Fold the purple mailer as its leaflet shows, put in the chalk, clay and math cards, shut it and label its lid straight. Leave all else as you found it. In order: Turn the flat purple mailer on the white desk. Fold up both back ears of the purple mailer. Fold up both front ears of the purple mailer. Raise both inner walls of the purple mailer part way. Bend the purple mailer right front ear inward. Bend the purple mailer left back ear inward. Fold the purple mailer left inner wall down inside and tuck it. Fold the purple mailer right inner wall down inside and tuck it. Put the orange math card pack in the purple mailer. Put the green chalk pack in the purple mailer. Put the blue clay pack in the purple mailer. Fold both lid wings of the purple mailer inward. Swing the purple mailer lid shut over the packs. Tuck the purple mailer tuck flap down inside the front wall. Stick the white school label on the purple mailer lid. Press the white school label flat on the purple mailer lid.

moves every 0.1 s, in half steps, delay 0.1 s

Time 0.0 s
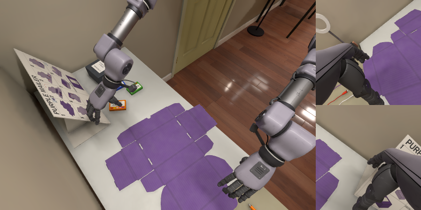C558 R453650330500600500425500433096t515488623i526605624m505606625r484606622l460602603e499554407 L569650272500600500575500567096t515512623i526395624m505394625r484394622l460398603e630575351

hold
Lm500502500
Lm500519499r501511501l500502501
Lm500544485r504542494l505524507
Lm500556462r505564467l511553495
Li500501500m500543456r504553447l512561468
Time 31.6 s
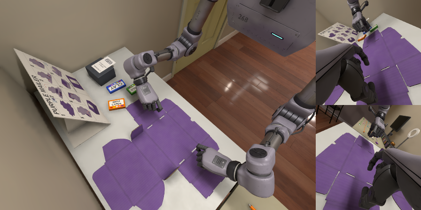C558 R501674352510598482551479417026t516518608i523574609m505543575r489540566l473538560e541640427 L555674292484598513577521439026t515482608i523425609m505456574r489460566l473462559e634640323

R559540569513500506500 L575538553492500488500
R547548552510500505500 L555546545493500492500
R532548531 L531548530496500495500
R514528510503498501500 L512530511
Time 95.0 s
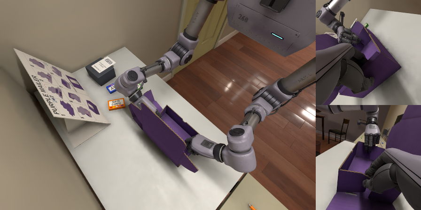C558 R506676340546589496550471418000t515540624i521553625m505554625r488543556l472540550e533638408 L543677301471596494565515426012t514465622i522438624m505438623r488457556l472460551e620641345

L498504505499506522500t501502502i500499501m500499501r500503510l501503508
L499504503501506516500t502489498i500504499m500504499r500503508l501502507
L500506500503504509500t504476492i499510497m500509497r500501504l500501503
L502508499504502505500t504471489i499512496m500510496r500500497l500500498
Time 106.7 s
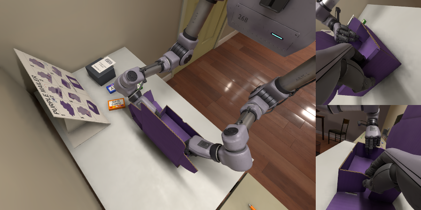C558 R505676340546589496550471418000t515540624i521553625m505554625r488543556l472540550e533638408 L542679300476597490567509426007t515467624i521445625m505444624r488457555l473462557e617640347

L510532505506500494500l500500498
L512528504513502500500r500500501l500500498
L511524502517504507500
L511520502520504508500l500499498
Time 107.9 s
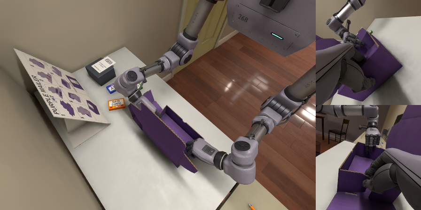C558 R505676340546589497549471418000t515540624i521553625m505555625r488543556l472540550e533638408 L542678300464593507560529425006t514468624i521447624m505447623r488455558l472460551e626641335

L506526506499496490500
L504526507495496487500
L504526507495498487500
Rt501509497 L504526507495498487500
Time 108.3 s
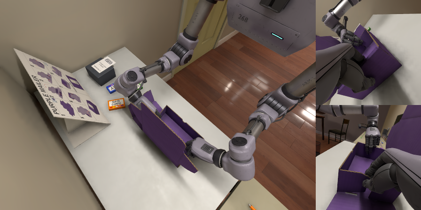C558 R505676340546589497549471418000t515540624i521553625m505555625r488543556l472540550e533638408 L542679300468595501563522425005t514467624i521447624m505447623r488456557l472460551e624641338

L506526506495496487500
L506526506495496487500
L506526506495498487500
hold
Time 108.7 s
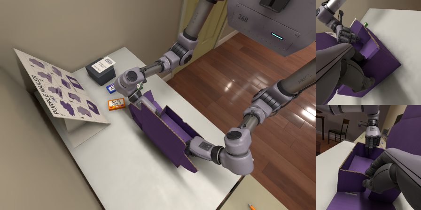C558 R505676340546589497549471418000t515540624i521553625m505555625r488543556l472540550e533638408 L542679299474596494566513426005t514466624i521446624m505446623r488456555l472460551e619641343

hold
L506524506502500495500
hold
hold
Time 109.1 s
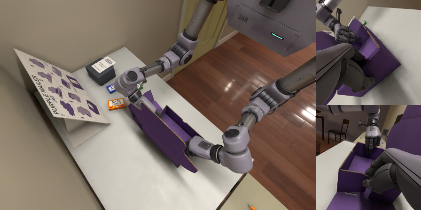C558 R505676340546589496549471418000t515540624i521553625m505555625r488543556l472540550e533638408 L542679300476597492566510426005t514466624i521446624m505446623r488456555l472460551e617640345

Lt502485495m500505498r500500501
L506526504t502488496i500505498m500504499
Lt502490497i500504499m500503499
Lt502491497i500503499m500502499
L506526504t502492498m500501500
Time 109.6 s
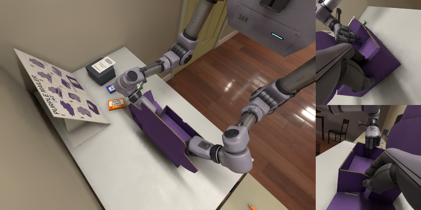C558 R505676340546589496549471418000t515540624i521553625m505555625r488543556l472540550e533638408 L542679299476597492566510425005t514466624i521446624m505446624r488457554l472460551e617640345

L505528502t501493498i500502499
hold
Lt501495499i500501500m500501500r500500501
L505528502t500498500i500501500
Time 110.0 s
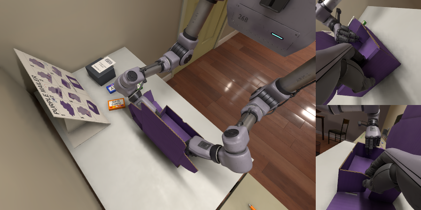C558 R505676340546589496549471418000t515540624i521553625m505555625r488543556l472540550e533638408 L542679299476597492566510425006t514467624i521446624m505446624r488457554l472460551e617640345

Lt500501500i500501500m500500499r500500501
Li500499500m500499500r500500501
Lm500498500r500500501
Lt500500499i500498500
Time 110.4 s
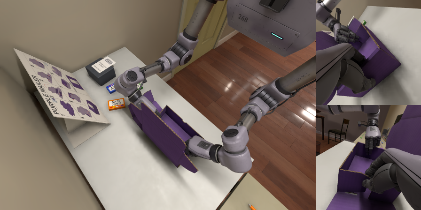C558 R505676340546589496549471418000t515540624i521553625m505555625r488543556l472540550e533638408 L542679300476597492566510425009t514469624i521446624m505445624r488457553l472460551e617640345

Lt500502500i500496500m500496500
Lt500503500i500496500m500496500
Lt500503500
hold
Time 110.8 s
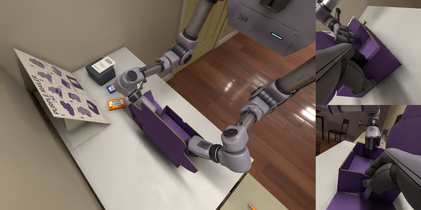C558 R505676340546589496549471418000t515540624i521553625m505555625r488543556l472540550e533638408 L541680300476597492566510425015t514472624i521442624m505441624r488457553l472460551e617640345

Lt501500500
Lt500498500
L508526499t500497500r500499503
Rm500494497
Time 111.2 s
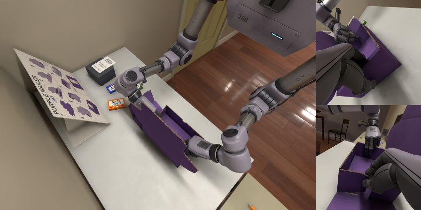C558 R505676340546589496549471418000t515540624i521553625m505555625r488543556l472540550e533638408 L541680300476597492566510425016t515472624i522441625m505440624r488457552l472460551e617640345

hold
Lr500499503
Lr500499504
hold
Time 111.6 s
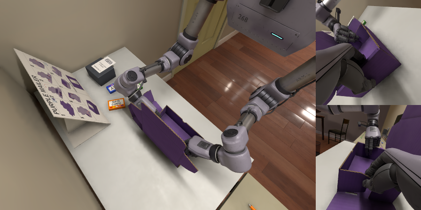C558 R505676340546589496549471418000t515540624i521553625m505555625r488543556l472540550e533638408 L542680300475597492566510425015t514471624i522441625m505440624r488457553l472460551e617640345

hold
Lr500499504
Rt501508497i500495498 Lt501500501i500499501m500498502r500501510l501502506
R503508503t500503499i500498499m500498499 L507522502t501497501i500502501m500502502r501503513l501503509
R501508504501498497500t500499500i500501500m500501500 L507518502t501496501i500503501m500503501
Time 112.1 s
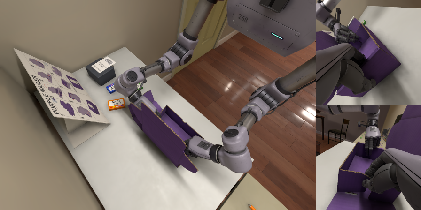C558 R505676340546589496549471418000t515540624i521553625m505555625r488543556l472540550e533638408 L542680300475597492566510425015t514470624i522441625m505440624r488457554l472460552e617640345

R499508503 L505514502507500496500t500494500i499505500m500506500
R496506501503496497500 L503512503t500494500i499506500m500506500r500500507
R498484501 L503508503t500494500i500504500m500506500
R500456500t500499500i500501500m500501500 L503506503503502497500t501492497i500506497m500505497r500499504l500499499
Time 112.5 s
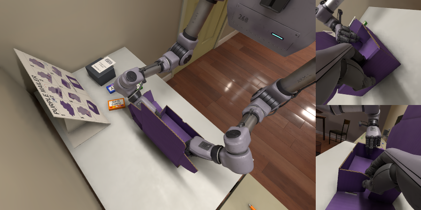C558 R505676340546589497551470419002t515539624i521555626m505556625r488543556l472540550e532637407 L542679299475597493566512426007t515466625i521443626m505443626r489461562l473463560e618641344

R498444505499498503500t500496500i500504500m500504500 L503504503t502481492i499511495m500509494r500499500l500500498
R492450513493498511500t500492500i501509500m500508500r500498504l500499503 Lt504471486i499516492m500514491r500499498l500500497
R481464525487496519500t500489500i501511500m500511500r500499505l501498505 Li499515493m500513492r500500497
R473474532481494525500t500488500i501512500m500512500r500500506l501498506 L501504502t504473488r500499497l500500497
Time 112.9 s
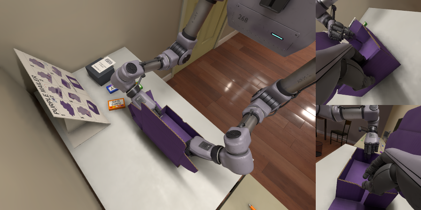C558 R504666341543590496553471420009t515535624i521558626m505559625r488542556l472540551e531637409 L543679299476597494566512426004t515464624i521445625m505445625r489459562l473463558e618641343

R470482536480494528500t500488500i501512500m500512500r500499506l500499505 Lt504472487i499515494m500513493
R467484539480494528500t500488500i501512500m500511500r500499505l500500504 Lr500499497l500500498
R462486545482494523500t500488500i501511500m500511500l500500503 Ll500500498
R457490553484496516500t500488500i501511500m500511500
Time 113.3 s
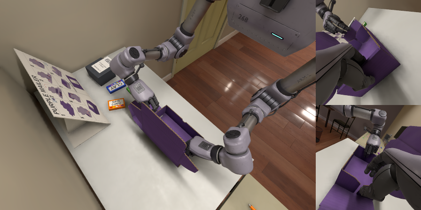C558 R496661348524596484562472427037t515521624i523573626m505574625r489541564l473538558e527637421 L543679300477597494566512425004t515464624i521445625m505445625r488458559l473463555e618641343

R448496564489498506500t500490500i501509500m500509500r500500501 Li499516493r500499498l500499498
R437498576493498498500
R433502578496498495500
R435508577497500492500 Ll500499499
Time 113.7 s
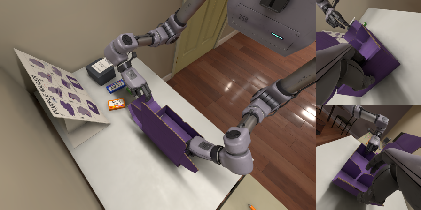C558 R485659361519595476566470431061t515509624i524585626m505586625r489540566l473538559e516629441 L543679300477597495566512425004t515464624i521445626m505445625r488457556l473462553e618641343

R452528558497500492500
R471548538498500494500
R490558514 Li499515493l500499499
R500556500
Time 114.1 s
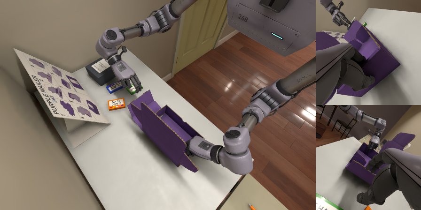C558 R474664374524594474564465432063t515508624i524585626m505586625r489540566l473538559e509623449 L543679300477597495566512426004t515464624i521445626m505445625r488457556l473461552e618641343

R514536485496500495500
R528516471490500489500
R533502466485500486500
R535500465482500485500
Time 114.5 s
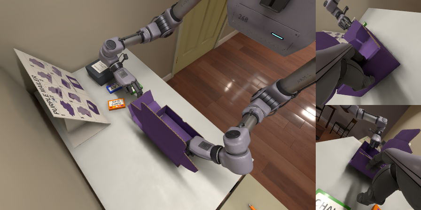C558 R477672371528591471562459433063t515508624i524585626m505586625r489540566l473538559e512626443 L543679300477597495566512426003t515464624i521445625m505445625r488457556l472460551e618641343

R531498468482500483500
R530496471483500482500
R521496480488500489500
R508500491494500496500
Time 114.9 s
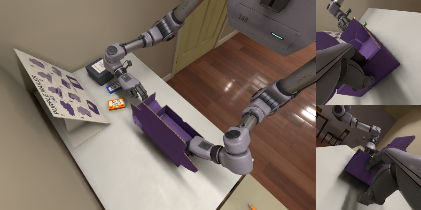C558 R484671364539583459556444440063t515508624i524585626m505586625r489540566l473538559e514629440 L543679300477597495566512426003t515463624i521445625m505445625r488457556l472460551e618641343

hold
R500500500
Ri500501500
R508500493497500497500
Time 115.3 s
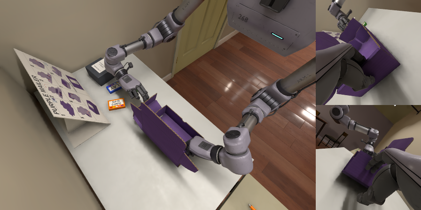C558 R485671362540581457555441441063t515508624i524585626m505586625r489540566l473538559e514629439 L543679300477597495566512426003t515463624i521445625m505445625r488457556l472460551e618641343

R517500482493500492500
R526502472487498487500
R531504466485498486500t500501500i500500499m500499500
R531508466487500487500t500502500i500500499
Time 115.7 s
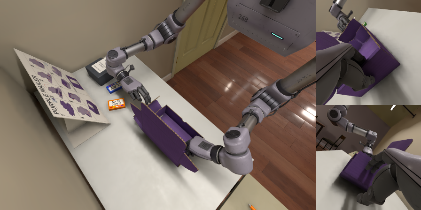C558 R489671359545576453552435445063t515507624i524585626m505586625r489540566l473538559e516630436 L543679300477597495566512426003t515464624i521445625m505445625r488457556l472460551e618641343

R528510469493500492500t501507500i500497500m500497500r500500499l500500499
R524502473t501514499i499493500m500494499r500500497l500500497
R527488474501500502500t501522498i499489500m500490499
R531484473507500508500t501523496i499488499m500489498r500500497
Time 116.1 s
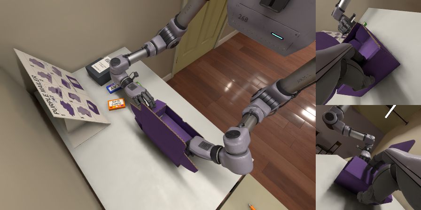C558 R495671352550570448548428450053t515514624i524582625m505582624r489541565l473538558e519633431 L543679300477597495566512426003t515463624i521445625m505445625r488457556l472460551e618641343

R533486468516500516500t501516497i499490499m500491499r500500497l500500498
R533492466522500520500t500503500i500495500m500495501l500500498
R531496468525500523500t500493502i500499501m500500502r500500497l500500498
R530502471525500523500t500491502i500501501r500501497l500500498
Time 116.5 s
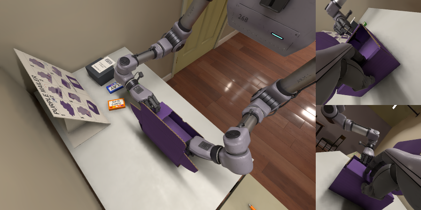C558 R501669345542579456555439443025t516532622i523571624m505572623r489541561l473538555e526636429 L543679300477597495566512426003t515464624i521445625m505445625r488457556l472460551e618641343

R527508474525500523500t500493501r500501499l500501499
R521512480520500529500t500496501i500501500m500501501r500500501l500501500
R516518486513502533500r500499504l500500503
R514524491512502534500t500497500i500503500m500502500r500499506l500499505
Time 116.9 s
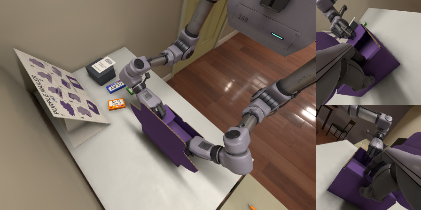C558 R506670340525592471564462434036t515522624i523572625m505573625r488541559l473538554e538640418 L543679300477597495566512425003t515464624i521445625m505445625r488457556l472460551e618641343

R511526496510502535500t500503500i500499500m500499500r500499506l500499505
R506520500507502527500t501511499i500496500m500496499r500500502l500500502 Lt505473488i499516493l500499500
R501512504503502516500r500500499l500500499
R498508505499500511500t501511498
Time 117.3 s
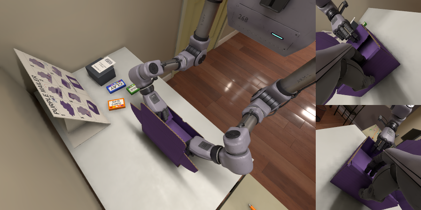C558 R507674339502597477569482430038t515519625i523572625m505573625r489540565l473538559e551641410 L543679300477597495566512426003t515463624i521445625m505445625r488457556l472460551e618641343

R499508504499500509500t501510498i500494499m500497499r500500497l500500498
R499506504498500507500t501509498i499493498m500496499l500500498
R497506503498500507500t501509498i499492498r500501498
Rt502510498m500497499r500501498l500501498
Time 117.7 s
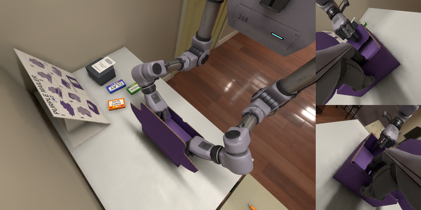C558 R506675340496597477570487430029t515525624i523570625m505569624r489540562l473538557e554641410 L543679300477597495566512425004t515464624i521445625m505445625r488457556l472459551e618641343

Rt502510498i499493499m500497499r500501498
Rt502510498m500497499r500501498l500501498
R502502499t501511498i499493499m500497500
Rt502513497i499493498m500496499r500501498l500501498
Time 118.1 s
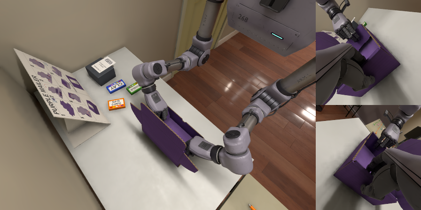C558 R505676341493597477570488430022t515529623i522567625m505565623r488541560l473539555e555641410 L543679300477597495566512425004t515464624i521445625m505445625r488457556l472459551e618641343

Rt502514496i499492498m500496499
Rt502516496i499492498m500495499r500500498l500501498
R502502499497498497500t502517495
R501502502494498494500t502518495i499492498m500495499r500500499
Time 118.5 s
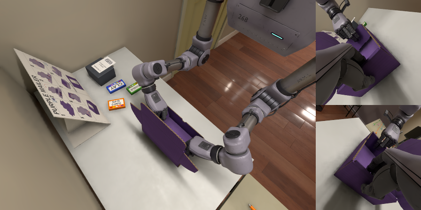C558 R505676341493597477570488430018t515530623i522564624m505563623r488542558l472540553e555641410 L543679300477597495566512425004t515464624i521445625m505445625r488457556l472459551e618641343

R499504503493496492500t503520494i499490497m500494498
R499504503491496492500t503520494i499489497m500492497r500501499
R499504503491498492500i499488497l500500499
R499504503490498491500i499488496m500491496
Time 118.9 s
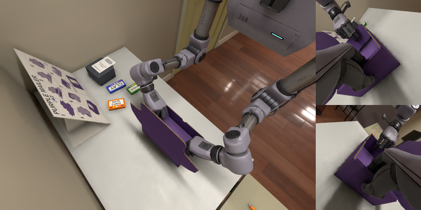C558 R505676341498596472571482432016t515532623i522564625m505563624r488542557l472540552e551641415 L543679300477597495566512425004t515464624i521445625m505445625r488457556l472459551e618641343

R497504503492496490500i499487496
R497504503493496492500
R498504505491498492500
R498504505490498491500
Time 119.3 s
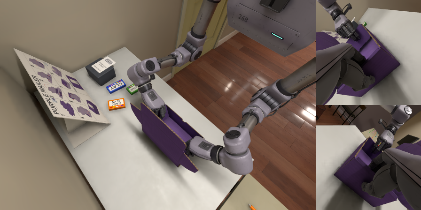C558 R504676342504594467571474435015t515534623i522565625m505563624r488543556l472540551e546641419 L543679300477597495566512425004t515464624i521445625m505445625r488457556l472459551e618641343

R498508505t503515495i499486495m500489495r500500499
R498514505
R499518504500500500500
R499524504503500501500
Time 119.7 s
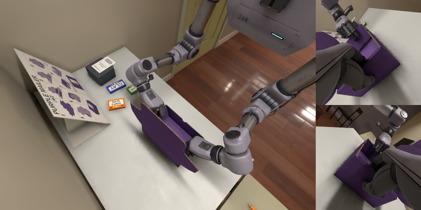C558 R504676342508593463570469436013t515536622i522565626m505564625r488543556l472540551e544641422 L543679300477597495566512425004t515464624i521445625m505445625r488457556l472459551e618640343

R501524502505500502500t503511497i499485495m500487494
R503524501508502506500t502514495i499488496m500490496
R503524501511504509500
R503526501511504509500
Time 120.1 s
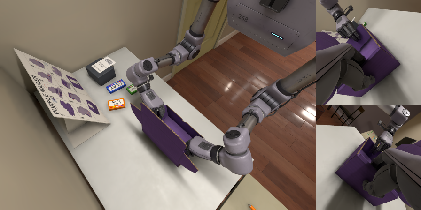C558 R504677342505594465571472435012t515538621i522566625m505565624r488543555l472540551e545641421 L543679300477597495566512425004t515464624i521445625m505445625r488457556l472459551e618640343

R503526501513504508500
R504526501514504510500
R504528499514502510500
R503530501514502510500
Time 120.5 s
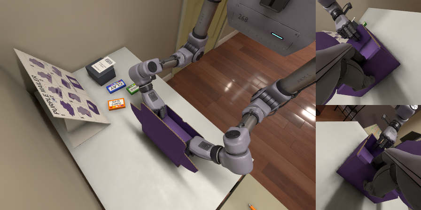C558 R504677342497596472571482432011t514539621i522566625m505565623r488543555l472540551e550641417 L543679300477597495566512425004t515464624i521445625m505445625r488457556l472459551e618640343

R503530501514504510500
R503532501514504510500
hold
hold
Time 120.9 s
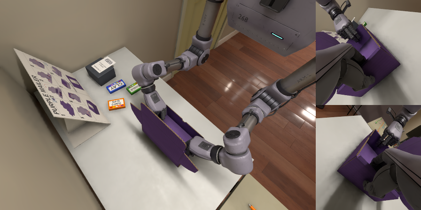C558 R504678342490597479570492429011t514538621i522565624m505564623r488543555l472540551e555641411 L543679300477597495566512425004t515464624i521445625m505445625r488457556l472459551e618640343

hold
Rt502508498i499494499m500495499
R501526504t500501500i500499500m500499500
Rt500499500i500501500m500500501
Rt500501500i500499500m500500501
